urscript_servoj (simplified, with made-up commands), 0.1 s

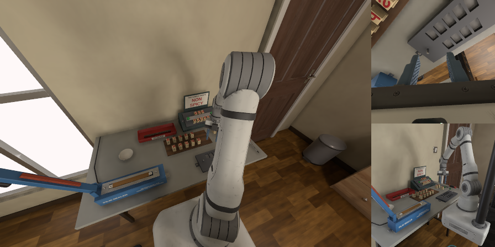R joints 29 22 115 3 59 5, 414 -188 155, -22 18 -96, -60 -80 -1, 44. Torso joints 486. Base. Camera 3 123 724, 70 -24 -67, -33 -94 0
servoj([0.5139, 0.3777, 2.0132, 0.0545, 1.0323, 0.0913])
rq_move(152)
set_torso([0.486])
set_base([0.000, 0.000, 0.0000])

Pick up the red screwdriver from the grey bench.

servoj([0.5942, 0.4879, 1.8385, -0.0257, 1.1332, -0.0693])
